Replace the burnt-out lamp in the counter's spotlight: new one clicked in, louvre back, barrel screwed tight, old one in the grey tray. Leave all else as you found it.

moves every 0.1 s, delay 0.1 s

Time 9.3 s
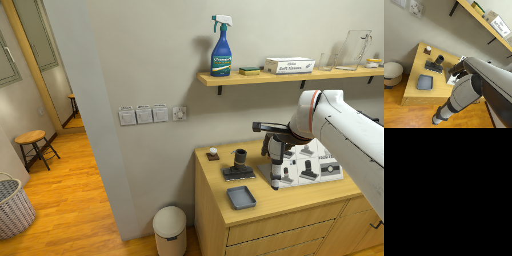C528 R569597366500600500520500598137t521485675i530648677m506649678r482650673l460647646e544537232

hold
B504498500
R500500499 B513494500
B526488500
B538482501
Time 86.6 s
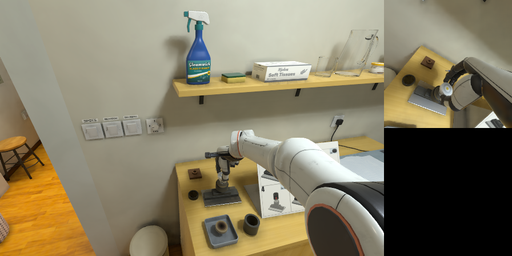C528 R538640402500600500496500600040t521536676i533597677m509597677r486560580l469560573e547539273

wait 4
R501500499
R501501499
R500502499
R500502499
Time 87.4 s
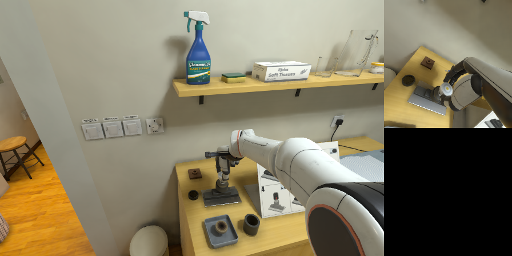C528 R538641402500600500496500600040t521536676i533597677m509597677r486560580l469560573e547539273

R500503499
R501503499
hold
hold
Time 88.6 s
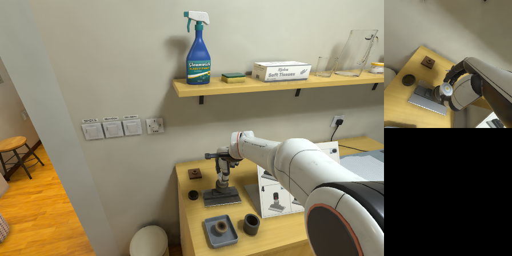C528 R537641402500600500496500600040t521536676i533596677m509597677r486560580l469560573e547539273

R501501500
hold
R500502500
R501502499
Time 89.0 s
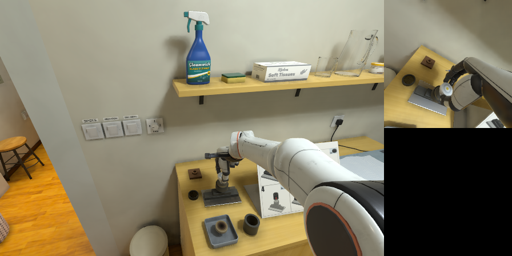C528 R537642402500600500496500600040t521536676i533596677m509597677r486560580l469560573e547539274

R501503499
hold
hold
R500502498
hold
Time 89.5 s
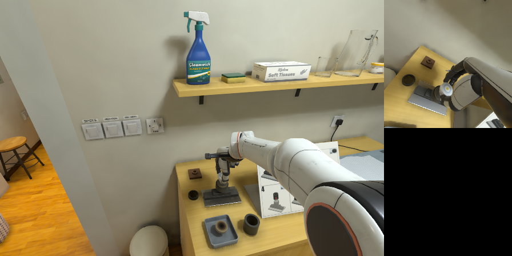C528 R538642402500600500496500600040t521536676i533596677m509597677r486560580l469560573e547539274

hold
R502501500
hold
R502500499
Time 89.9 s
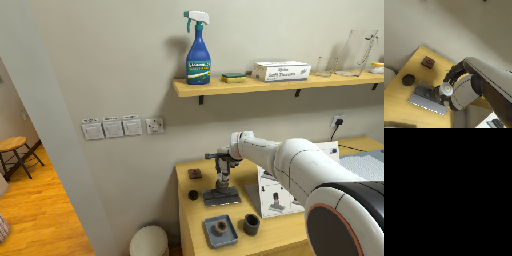C528 R538642402500600500496500600040t521536676i533596677m509597677r486560580l469560573e547539274

R502499498
hold
R501500498
R500501499
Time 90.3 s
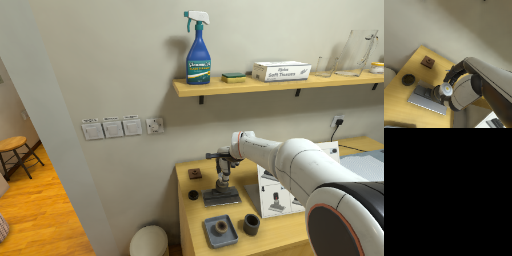C528 R538642402500600500496500600040t521536676i534596677m509597677r486560580l469560573e547539273

R500502499
hold
R501502498
R501501498
R500500497
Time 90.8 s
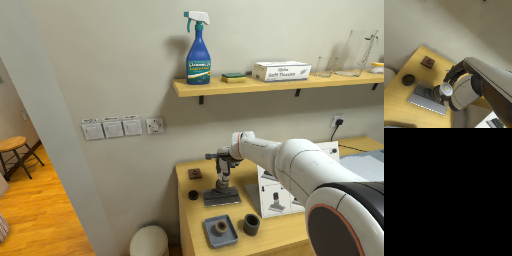C528 R538642402500600500496500600040t521536676i534596677m509597677r486560580l469560573e547539273

R499500498
R499500498
R499500498501501500500
R500501498502501501500
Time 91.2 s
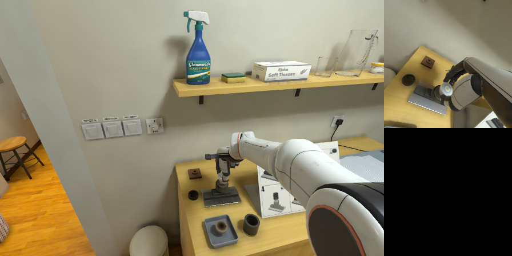C528 R538642402500600502497498600039t521536676i533596677m509597677r486560580l469560573e547539272

R500502498503500501500
R500502499503500500500
R500502499503500500500
R501503499
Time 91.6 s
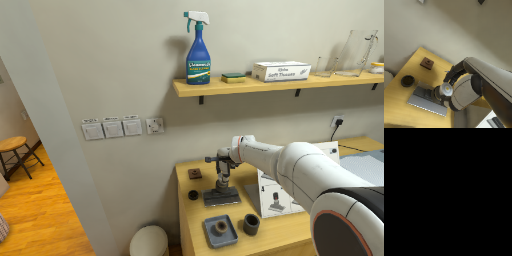C528 R538642402499600506497494600039t521536676i533596677m509596677r486560580l469560573e547538271

R501502499501500500500
R501502500501500500500
hold
R501499500
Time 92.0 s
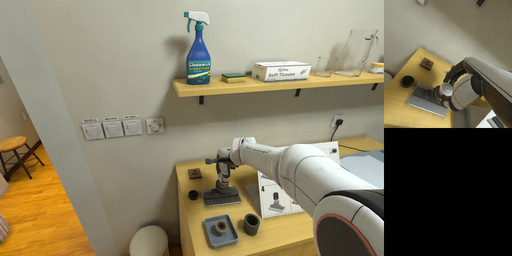C528 R538642402499600507497493600040t521536676i533596677m509596677r486560580l469560573e547538270

hold
hold
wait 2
R500498501496500500500
R500497501493500499500
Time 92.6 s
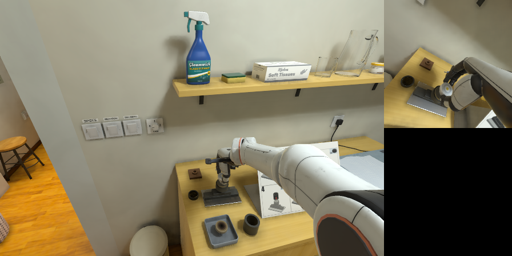C528 R538642401499600505496495600040t521536676i533596677m509596677r486560580l469560573e547538271

R501497501
R501497500498500500500
hold
hold
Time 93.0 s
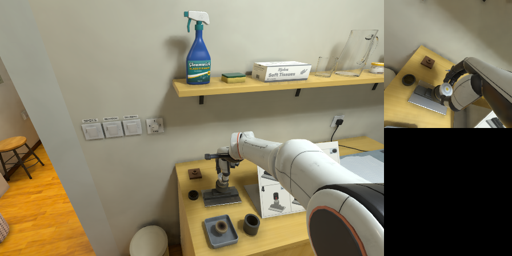C528 R538641401500600500496500600039t522535676i533595677m509596677r486560580l469560573e547539272

Rt500514497i499496499m500495498r500501499
R501497499t500505500i500499500m500498500r500501500
Rt500499500i500501500m500501500r500499500
Rt500499500i500501500m500501500r500499500
Rt500499500i500502500m500502500
Rt500498500i500503500m500503500
